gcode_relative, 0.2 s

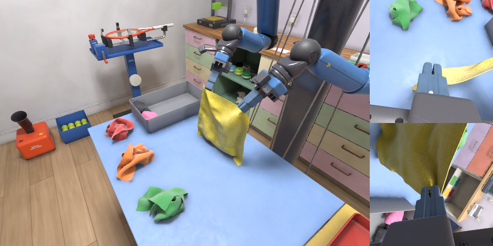R 392 -131 236, 67 25 -70, 45 61 65, 2. L 406 55 248, 67 -27 -69, -37 -93 0, 2. Base. Camera 850 402 607, -42 -66 -62, -83 56 -3

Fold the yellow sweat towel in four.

T1 G91 G1 X7.7 Y0.4 Z-12.6 A-1.8 B0.2 C1.9 S0.0
T2 G91 G1 X8.6 Y0.4 Z-11.9 A0.3 B1.0 C0.0 S0.0
